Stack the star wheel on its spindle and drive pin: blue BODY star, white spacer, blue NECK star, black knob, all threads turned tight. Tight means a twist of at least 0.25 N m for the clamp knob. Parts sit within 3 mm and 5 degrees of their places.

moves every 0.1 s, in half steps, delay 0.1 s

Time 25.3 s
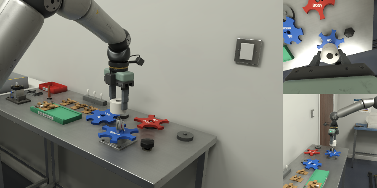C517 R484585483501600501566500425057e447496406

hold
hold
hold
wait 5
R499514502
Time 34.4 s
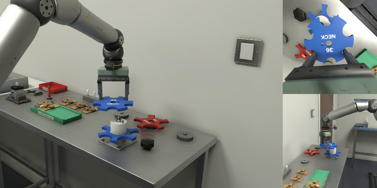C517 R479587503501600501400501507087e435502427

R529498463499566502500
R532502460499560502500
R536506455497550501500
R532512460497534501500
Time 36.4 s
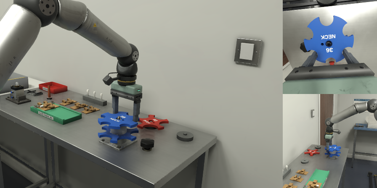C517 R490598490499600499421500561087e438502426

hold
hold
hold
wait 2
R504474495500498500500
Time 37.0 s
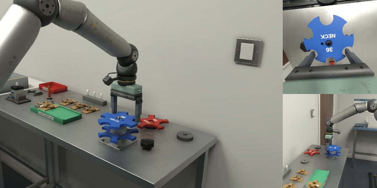C517 R490598490500600500421500561102e438502426

R509450490500490500463
R520458484500466500500
R529480476500444500500
R532492473500434500500
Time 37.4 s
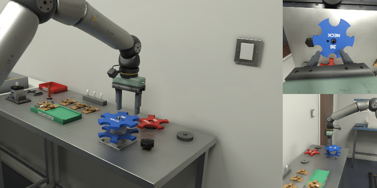C517 R493590488500600500411500546065e438500423

R528496473500432500500
R529500476500432500500
R530502474500432500500
R528500473500432500500
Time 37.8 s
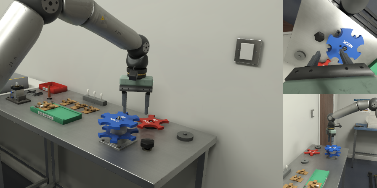C517 R501589481500600500401500489065e444500417

R527500475500432500500
R530502474500432500500
R530506474500432500500
R527516475500432500500
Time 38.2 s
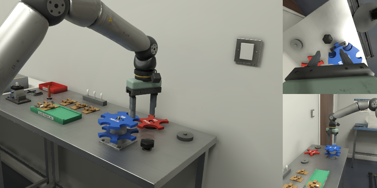C517 R506590476500600500416500446065e448501413

R524530478500436500500
R515546486500460500500
R506554494500486500500
R503548499
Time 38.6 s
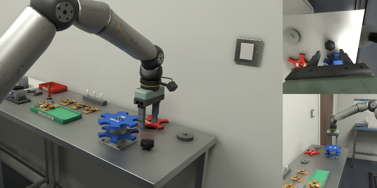C517 R510599472500600500442500419065e454504411

R500534500
R498518499
R500506500
hold
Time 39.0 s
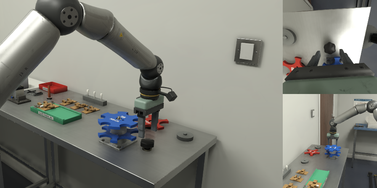C517 R510604472500600500442500419065e456505412

hold
R500516500
R500534500
R500542500
R500538500
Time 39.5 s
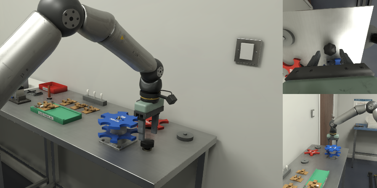C517 R511609472500600500442500419065e457507413

R500530500
R500518500
R501508498
hold
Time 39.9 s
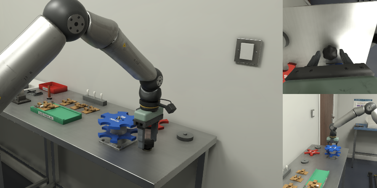C517 R510614472500600500442500419065e459509414

hold
R500500500
hold
hold
R500502500
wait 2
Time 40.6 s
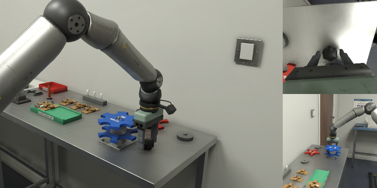C517 R511615472500600500442500419065e459509414

hold
R500500500500500500460
R500500500500500500460
R500500500500500500460
R500500500500500500490
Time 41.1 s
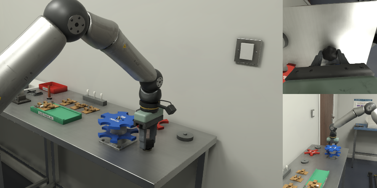C517 R511615472500600500442500419048e459509414

R500486500500500500490
R500462500500500500490
R500434500
R500412500
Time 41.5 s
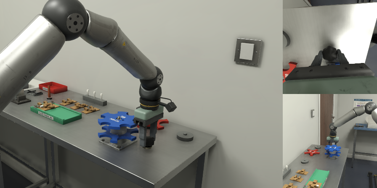C517 R511611472500600500442500419048e458508413

R499406502500488500500
R499412502500468500500
R496430501499452502500
R491450503500442500500
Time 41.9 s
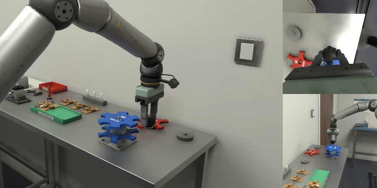C517 R511592472500600500451500413048e453502409

R482468511500434500500
R470482515500432500500
R463494517500434500500
R459498516500434500500
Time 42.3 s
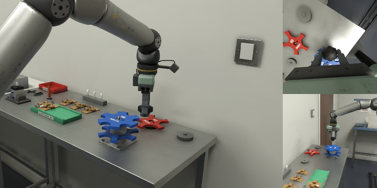C517 R506584474500600500498500400048e452500406

R459500516500434500500
R461500517500434500500
R460500518500434500500
R460500518500434500500
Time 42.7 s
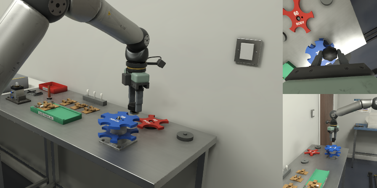C517 R497583478500600500547500412048e450498405

R456502519499438502500
R455506521499444502500
R463514517502460501500
R476522509502482501500e512506496
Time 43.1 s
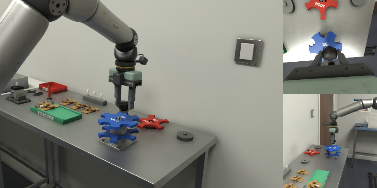C517 R488584482500600499582500443048e450498405

R489520503e519510494
Re511506497
hold
hold
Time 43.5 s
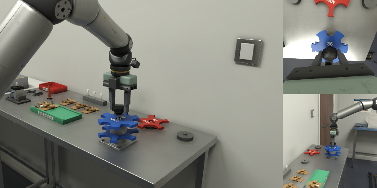C517 R484588483500600500587500450048e452499404

hold
R499506502
R499514502
R500516500
R501512498
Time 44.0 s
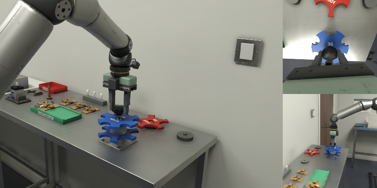C517 R484589483500600500587500450048e452500404

R500508500
hold
hold
R500508500498532499500
R500508500498568499500
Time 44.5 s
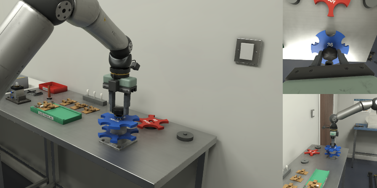C517 R484590483500600500585500447048e453500404

R500508500498592499500
R500508500498610499500
R500508500498618499500
R500508500500618500500
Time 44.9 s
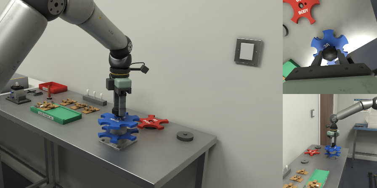C517 R485590483500600500516500401048e447498408

R499508502500618500500
R499508502499618502500
R499508502499620502500
R499508502499620502500
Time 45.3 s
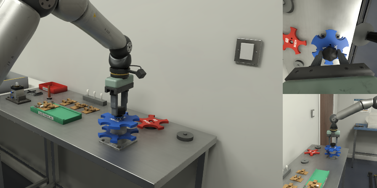C517 R485590483500600500442500418048e443496411

R499508502500618500500
R499508502500620500500
R501508503499620502500
R501508503500618500500
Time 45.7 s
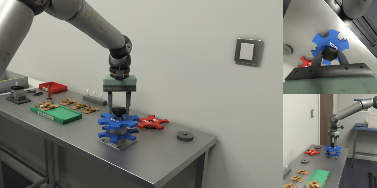C517 R484590483500600500400500506048e437496415

R501508503500618500500
R501508503500618500500
R501508503500620500500
R501508503500620500500
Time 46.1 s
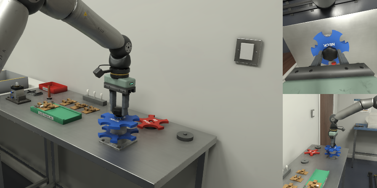C517 R484590483500600500433500575048e434495418

R501508503500618500500
R501508503500618500500
R501508503500620500500
R502508501500618500500
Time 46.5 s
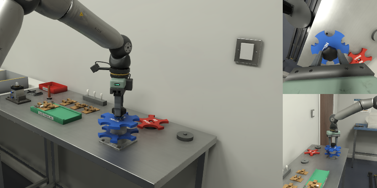C517 R484590483500600500528500596048e428496422

R502508501500618500500
R502508501500620500500
R502508501500620500500
R502508501500620500500
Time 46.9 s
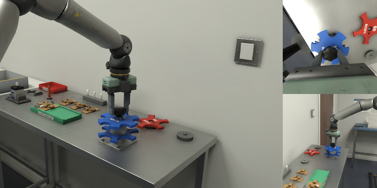C517 R484590483500600500588500548048e425497425

R502508501500618500500
R502508501500616500500
R500508500500602500500
R500508500500580500500
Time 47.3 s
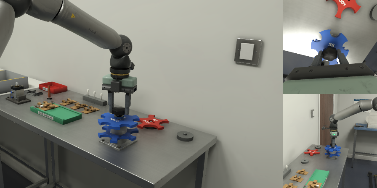C517 R484590483500600500590500456048e420498430

R500508500500548500500
hold
hold
hold
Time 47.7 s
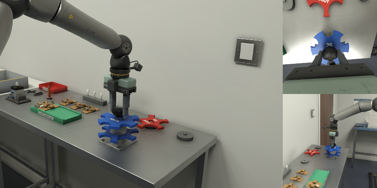C517 R484590483500600500579500439048e418499431

R500508500500500500510
hold
hold
hold
R500500500500482500500
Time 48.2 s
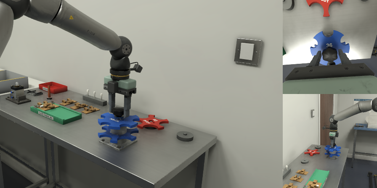C517 R485591483500600500579500439058e419499431

R500500500500452500500
R500498500500422500500
R500500500500398500500
R502500501500388500500
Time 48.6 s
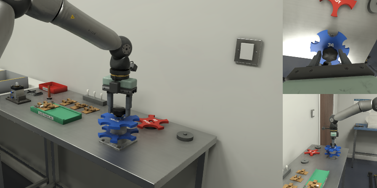C517 R484591483500600500595500469058e420498429

R500500500500384500500
R500500500500382500500
R500500500500382500500
R500498500500382500500
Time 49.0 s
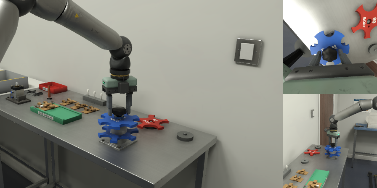C517 R484591483500600500585500553058e425497425

R498498499500382500500
R500500500500384500500
R500500500500384500500
R500500500500382500500
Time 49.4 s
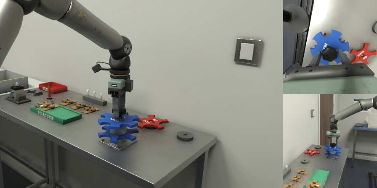C517 R485591483500600500500500600058e430496420

R500500500500382500500
R500500500500384500500
R500500500500384500500
R500500500500382500500
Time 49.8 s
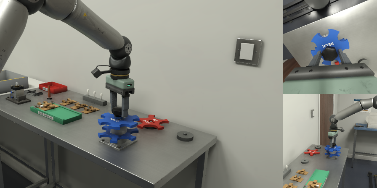C517 R484591483500600500429500571058e433495418

R500500500500382500500
R500500500500384500500
R500500500498382499500
R500500500498382499500
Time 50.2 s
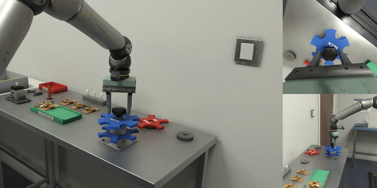C517 R484591483500600500403500477058e439496414

R500500500500384500500
R500500500500384500500
R500500500500382500500
R500500500500382500500
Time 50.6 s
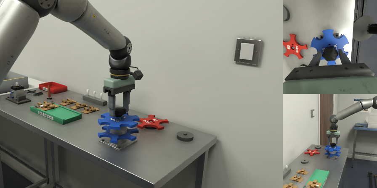C517 R484591483500600500457500410058e444497411

R500500500500384500500
R500500500500384500500
R500500500500382500500
R500500500500392500500
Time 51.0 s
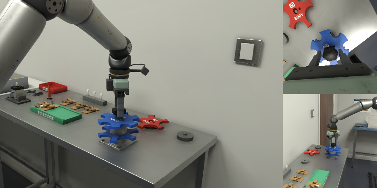C517 R485591483500600500544500410058e449498407

R500500500500408500500
R500500500500438500500
R500500500500472500500
hold
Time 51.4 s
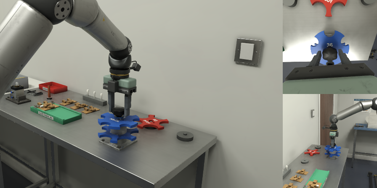C517 R484591483501600500586500449058e452500405

hold
R500500500500502500460
R500500500500502500460
R500500500500500500460
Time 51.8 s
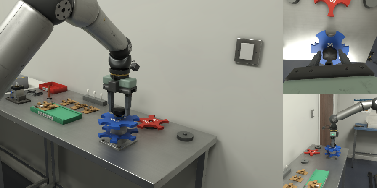C517 R485591483500600500587500450048e452500405

R500500500500500500490
R500500500500506500490
R500500500500532500490
R500500500500564500500
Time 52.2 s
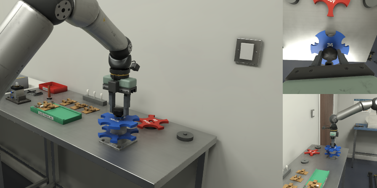C517 R485591483500600500586500449048e452500405

R500500500500592500500
R500500500500608500500
R500500500500616500500
R499500502500618500500
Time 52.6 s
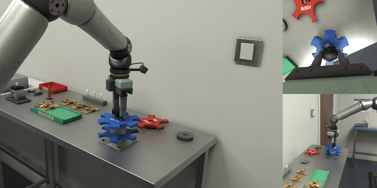C517 R485591483500600500527500404048e446498409

R499500502500618500500
R499500502500616500500
R499500502500618500500
R499500502500618500500
